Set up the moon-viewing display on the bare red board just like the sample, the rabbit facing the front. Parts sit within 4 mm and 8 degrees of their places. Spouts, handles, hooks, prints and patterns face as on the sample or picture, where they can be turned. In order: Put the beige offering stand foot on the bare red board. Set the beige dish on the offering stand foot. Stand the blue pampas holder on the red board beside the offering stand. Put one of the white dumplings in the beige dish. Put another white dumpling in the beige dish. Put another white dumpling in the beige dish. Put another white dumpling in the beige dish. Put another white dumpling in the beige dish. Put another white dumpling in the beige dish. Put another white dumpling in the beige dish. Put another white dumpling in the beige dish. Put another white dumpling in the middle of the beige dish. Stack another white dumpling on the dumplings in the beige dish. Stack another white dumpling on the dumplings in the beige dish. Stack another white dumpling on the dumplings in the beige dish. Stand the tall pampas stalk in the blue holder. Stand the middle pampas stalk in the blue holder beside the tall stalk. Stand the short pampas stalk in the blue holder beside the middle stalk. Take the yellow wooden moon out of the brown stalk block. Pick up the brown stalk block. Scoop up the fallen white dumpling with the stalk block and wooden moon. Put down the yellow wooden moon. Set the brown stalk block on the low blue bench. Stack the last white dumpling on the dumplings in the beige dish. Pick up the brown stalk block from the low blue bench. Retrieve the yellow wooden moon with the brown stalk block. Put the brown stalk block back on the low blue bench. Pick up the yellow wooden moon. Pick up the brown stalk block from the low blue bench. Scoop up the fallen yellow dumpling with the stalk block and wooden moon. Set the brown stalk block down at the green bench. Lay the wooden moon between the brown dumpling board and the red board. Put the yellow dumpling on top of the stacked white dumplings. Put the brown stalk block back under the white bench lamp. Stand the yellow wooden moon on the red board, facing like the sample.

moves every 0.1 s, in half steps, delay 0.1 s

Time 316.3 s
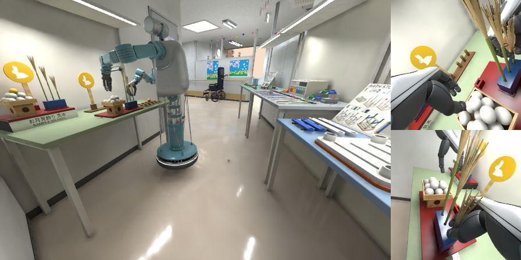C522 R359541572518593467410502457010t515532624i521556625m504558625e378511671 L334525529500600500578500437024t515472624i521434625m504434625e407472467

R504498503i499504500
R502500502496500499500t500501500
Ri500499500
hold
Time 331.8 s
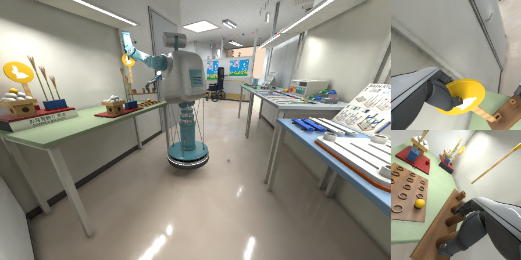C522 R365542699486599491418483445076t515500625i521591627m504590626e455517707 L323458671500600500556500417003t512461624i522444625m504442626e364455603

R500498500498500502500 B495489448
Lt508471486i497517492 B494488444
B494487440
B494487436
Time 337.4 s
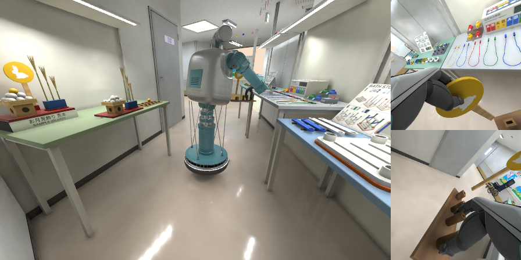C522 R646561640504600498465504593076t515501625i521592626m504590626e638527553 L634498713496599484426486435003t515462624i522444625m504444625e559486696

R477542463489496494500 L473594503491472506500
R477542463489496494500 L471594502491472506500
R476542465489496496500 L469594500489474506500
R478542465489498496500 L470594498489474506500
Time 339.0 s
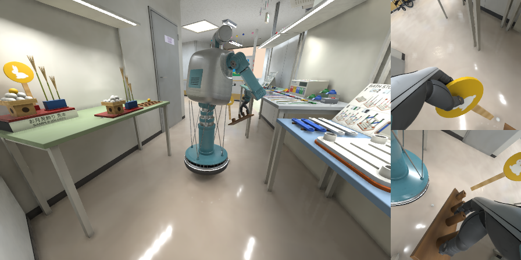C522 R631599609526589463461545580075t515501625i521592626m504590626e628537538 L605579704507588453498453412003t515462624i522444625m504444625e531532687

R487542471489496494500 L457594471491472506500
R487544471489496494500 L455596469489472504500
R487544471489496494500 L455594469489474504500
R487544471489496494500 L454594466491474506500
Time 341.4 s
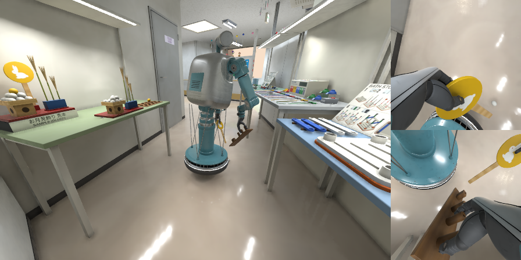C522 R625638590541571442464571561075t515502625i521593626m503591626e618554540 L575650678528578444551439440002t516462624i520444625m504445625e518559660

R498544500e504548499 L500546502e501548494
R500542500e505546497 L500542500e499548494
R500538500e505546497 L500540500e499546494
R500540500e504546499 L500540498e499546494
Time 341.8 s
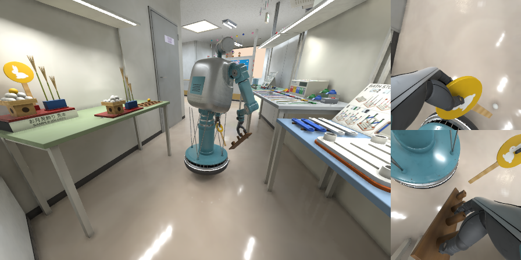C522 R625648590541571442464571561075t515502625i521593626m503591626e618564540 L575660678528578444551439440002t516462624i520444625m504445625e518569659

R500538500e505546497 L498540500e499546496
R500540500e504546499 L498542500t505470486m500510495e501546496
R500538500e504546499 L500540500e501544496
R500538500t499529498e505544497 L502538500e501544496
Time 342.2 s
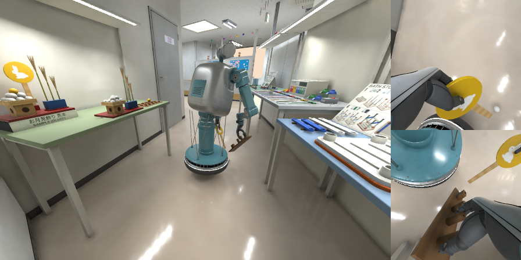C522 R625657590541571442464571561075t515502625i521593626m503591626e619574540 L575669678528578444551439440002t516462624i520443625m504445625e518579657

R500538500e504544499 L500538500e501544496
R500540500e504544499 L500540500e501544494
R498540500e504546499 L500540500e503544495
R500538500e504546499 L500540500e501544494
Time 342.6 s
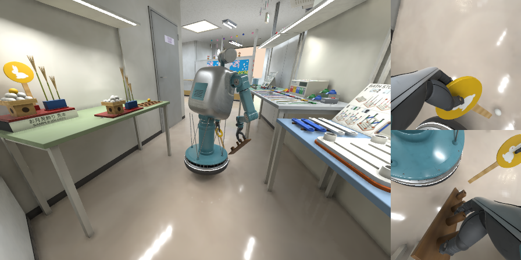C522 R625665590541571442464571561075t515502625i521593626m503591626e620584540 L575677678528578444551439440002t515462624i520443625m503445625e518588656

R500538500e504546499 L500540500e502544492
R500540502e502546498 L500540500t504470486e504544491
R500538502e502546498 L500540500e504544491
R502536502e502546498 L502538502e504544491
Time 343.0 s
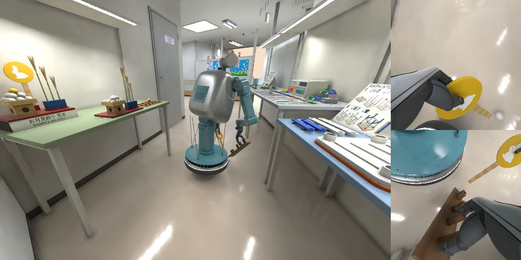C522 R625674590541571442464571561075t514502625i521593626m503591626e620593539 L575686678528578444551439440002t515462624i520444625m503445625e519598655

R502532502e503546496 L502532502e502544488
R502524500e503540495 L504524503e501538486
R500512500502500498500e499524496 L504514501500500498500e505524485
R502502502 L502504500e506508489
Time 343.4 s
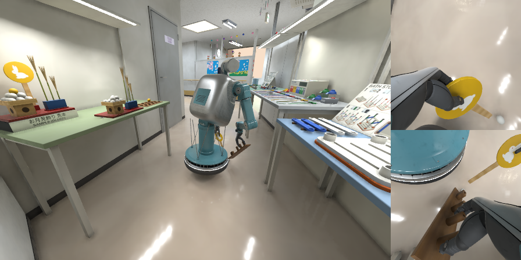C522 R626680590541571443464571561075t514502625i521593626m503591626e621603538 L575692679528578445551439440002t515462624i520444625m503445625e520607652

L500500500
hold
hold
hold
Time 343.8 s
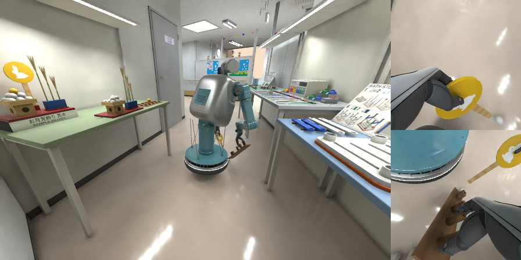C522 R626680590542571443465570562075t514502625i521593626m503591626e621604538 L576692679529578445551439440002t515462624i520444625m503445625e520608651

R498502500500500500500 L500502498
R498506502 L500506498500500498500e492498509
R497512504500498498500 L501512496503502495500e487498512
R498516508503498496500 L499518494504504493500e487498512
R498520508503498496500 L502522490502506492500e490498510
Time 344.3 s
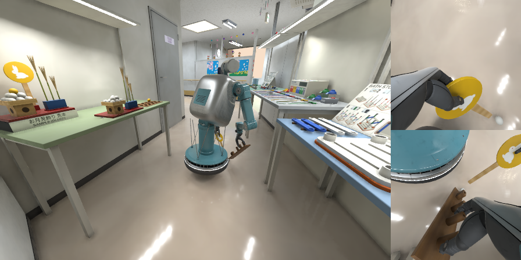C522 R626682590543570443465571561075t514502625i521593626m503591626e620604539 L576693678530578445549438439002t515462624i520444625m503445625e519607652

R498524508503496496500 L502526490502506490500e492500511
R496524507503496496500 L502526490504506491500e492500509
R496524509503496495500 L500526488504506491500t503471486e492498509
R496524509503498495500 L502526490502506490500e496498509
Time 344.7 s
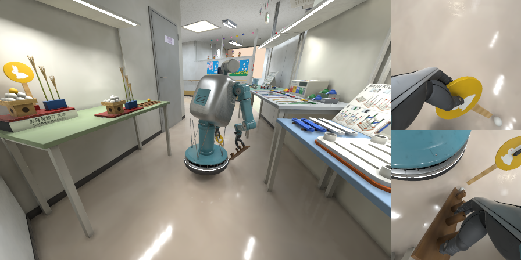C522 R625687592546570445466571562075t514502625i521593626m503591626e619605541 L577698676532577446543437435002t515462624i520444625m503445625e517607654

R496524509503498495500 L502526492502506490500e498500510
R496524509503496496500 L502526490502506490500e500500510
R496524507503496496500 L502526488504506491500e500498510
R496522507503498496500 L502524492504506491500e502498511
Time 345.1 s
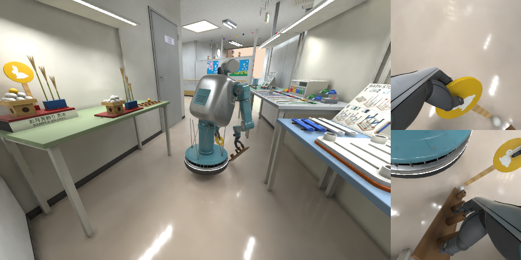C522 R625692594550568447468572562075t514502625i521593626m503591626e617606545 L577704674535576445535435433002t514462624i520444625m503445625e517607656

R496518507503498496500 L501520494502504492500e502500511
R499512506 L501514494501502494500e500500510
R499508504502498498500 L501508496e500500510
hold
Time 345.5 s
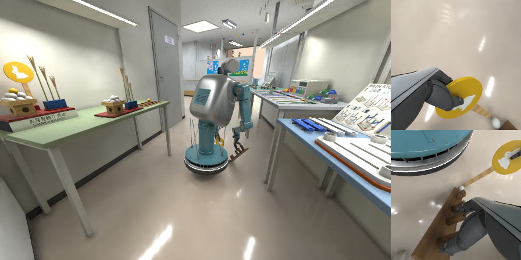C522 R624696596553568449469572562075t514502625i521593626m503591626e615607547 L578708672538575446529435430002t514462624i520444625m503445625e517607659

L500500500500502500500
hold
hold
R498500502 L500502500
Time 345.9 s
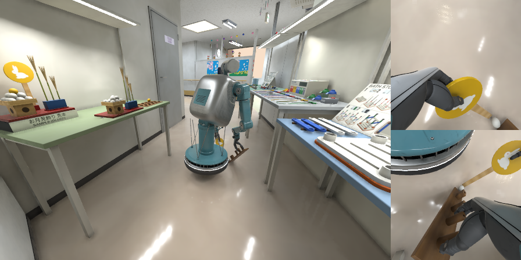C522 R625696596553568449469571563075t514502625i521593626m503591626e615607548 L578709672538575445528435430002t514462624i520444625m503445625e517607659

R497502504 L500502498500498500500
R496502507500500498500 L503504495
R496504509 L504504493
R496502509 L503504495500498500500
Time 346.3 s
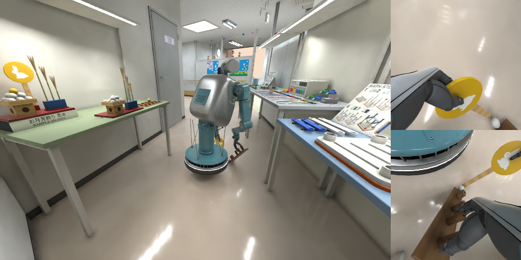C522 R624697596554567449469572562075t514502625i521593626m503591626e614607549 L578709672538575446529435430002t514462624i520444625m503445625e518607659

R497502505 L503502496
Rt501528499 L503500496
R498500502
R497498504
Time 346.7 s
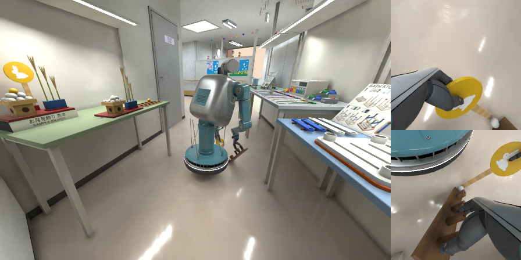C522 R624698598554567449469572562075t514502625i521593626m503591626e614607550 L579710671539575446530435430002t514462624i520444625m503445625e519607658

L501500496
R499498504 L503500496
R499498504 L503498496
R497498504
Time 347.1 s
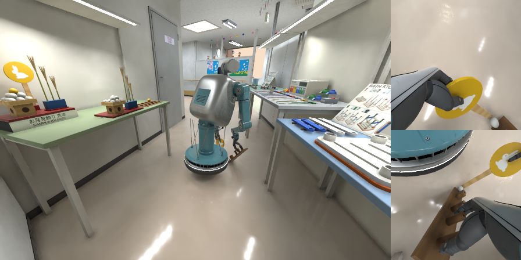C522 R623698598554567449469572562075t514502625i521593626m503591626e613607551 L579710670539575446530435430002t514462624i520444625m503445625e519607658

L500500498
hold
R500498502
hold
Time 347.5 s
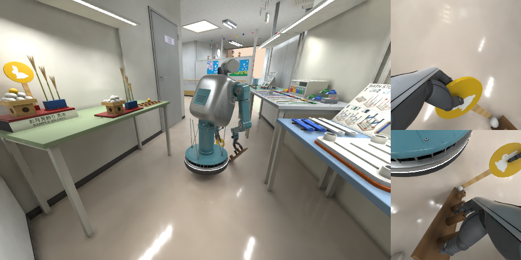C522 R623697598554567449469572562075t514502625i521593626m503591626e613607551 L579710670538575446530435430002t514462624i520444625m503445625e519607658

hold
hold
R500500500502500500500
hold
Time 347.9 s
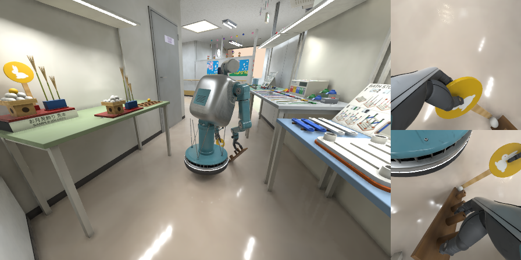C522 R623697599554567449469572562075t514502625i521593626m503591626e613607551 L579710670538575446530435430002t514462624i520444625m503445625e519607658

hold
hold
hold
hold
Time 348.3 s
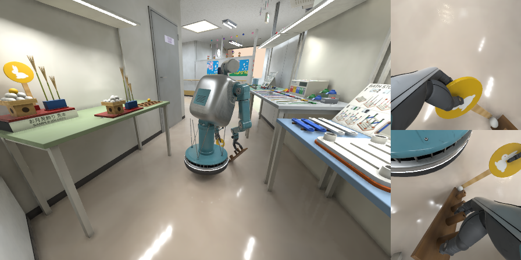C522 R623697599554567449469572563075t514502625i521593626m503591626e613607551 L579710670538575446530435430002t514462624i520444625m503445625e519607658

hold
hold
hold
hold
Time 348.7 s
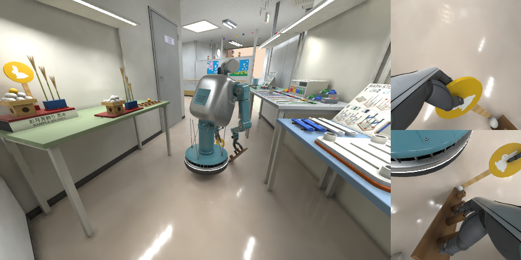C522 R623697599554567449469572563075t514502625i521593626m503591626e613607551 L579710670538575446530435430002t514462624i520444625m503445625e519607658

R500498502
hold
L500500498
Lt502471486m501510495e498498510
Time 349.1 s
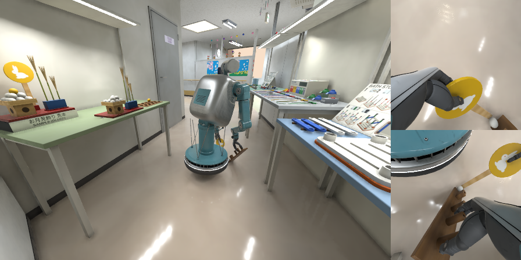C522 R623697599554567449469572563075t514502625i521593626m503591626e613607551 L579710670538575446530435430002t514462624i520444625m503445625e519607658

R498496502 L503498496
L503496496e498498512
R498494502 L501496494e496500507
R497494504 L501496496
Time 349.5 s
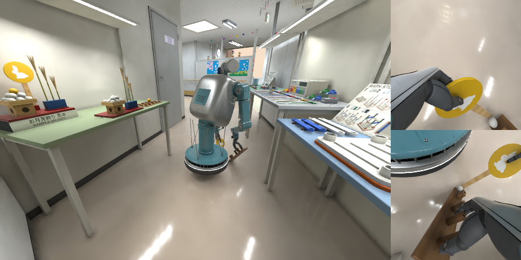C522 R623697599554567449469572563075t514502625i521593626m503591626e613607551 L579709669539575446530435430002t513462624i520444625m503444625e518607659

R497494504 L501496494
R497494504 L504496493
R498494502 L504496493
R498494502 L503496495
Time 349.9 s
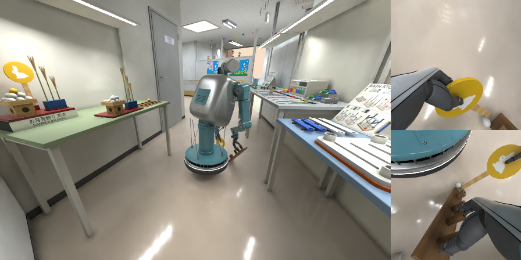C522 R622696599554567450469572563075t514502625i521593626m503591626e613607551 L580709668538575446530435430002t513462624i520444625m503444625e518607659

R498494502 L503496495
R497496504 L503496496500500502500
L501498496
R500498502
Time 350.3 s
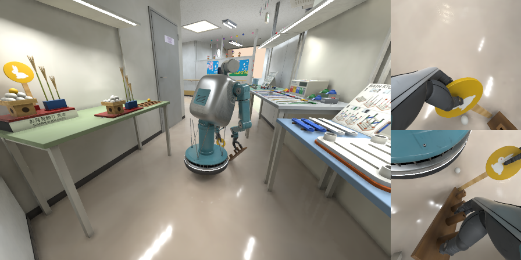C522 R622695600554567450469572563075t514502625i521593626m503591626e613607551 L580708667538575446530435430002t513462624i520444625m503444625e518607658

hold
hold
R500498500
hold
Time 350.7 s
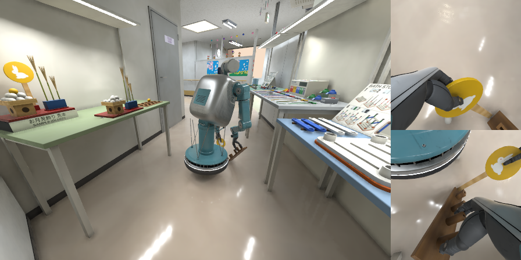C522 R622695600554567450469572563075t514502625i521593626m503591626e613607551 L581708667538575446530435430002t513462624i520444625m503444625e518607658

hold
hold
hold
hold
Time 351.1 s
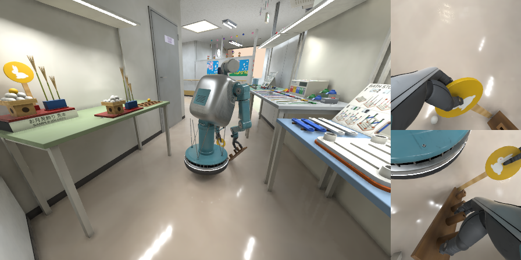C522 R622695600554567450469572563075t514502625i521593626m503591626e613607551 L581708667538575446530435430002t513462624i520444625m503444625e518607658

hold
hold
hold
Lt504471486
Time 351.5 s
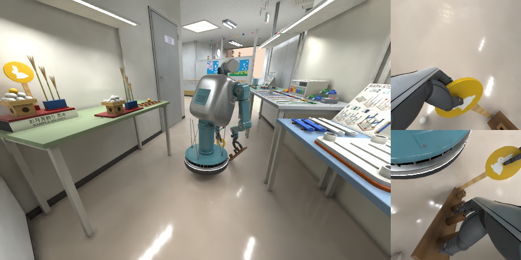C522 R622695600554567450469572563075t514502625i521593626m503591626e613607551 L580708667538575446530435430002t513462624i520444625m503444625e518607658

hold
hold
hold
hold
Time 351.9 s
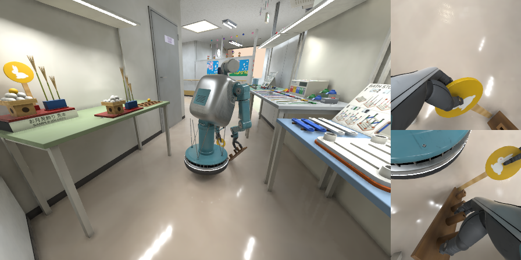C522 R622695600554567450469572563075t514502625i521593626m503591626e613607551 L580708667538575446530435430002t513462624i520444625m503444625e518607658

hold
hold
hold
hold
